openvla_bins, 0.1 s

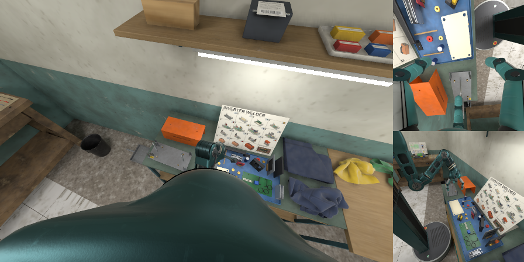R 78 153 702, -7 50 86, -83 45 -33, 117, tips 0 -67 152, 58 33 152, -58 33 153. Base. Camera 906, 0 -54 -84

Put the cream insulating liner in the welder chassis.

128 131 132 128 128 128 203 128 128 128 128 128 128 128 128 128 128 128 128
